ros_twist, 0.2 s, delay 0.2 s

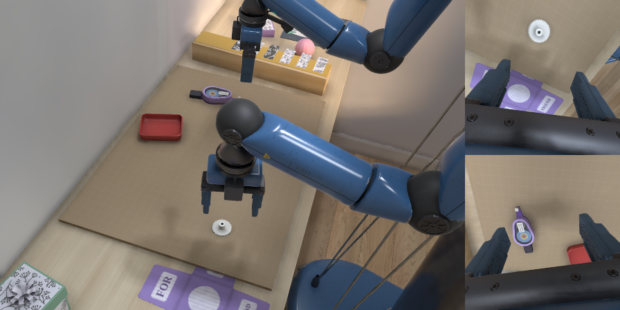R 461 -332 996, 0 0 -100, 0 100 0, 94. L 469 100 956, -1 -6 -100, -100 -5 1, 83. Base. Camera 478 656 1629, 0 -72 -69, -99 -7 7

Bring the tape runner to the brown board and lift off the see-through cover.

right_twist: {linear: {x: 0.133, y: -0.129, z: 0.025}, angular: {x: 0.01, y: 0.01, z: -0.06}}
right_gripper: {position: 0.076}
left_twist: {linear: {x: 0.123, y: -0.139, z: 0.071}, angular: {x: -0.87, y: 0.02, z: -0.10}}
left_gripper: {position: 0.048}
cmd_vel: {linear: {x: 0.000, y: 0.000}, angular: {z: 0.00}}
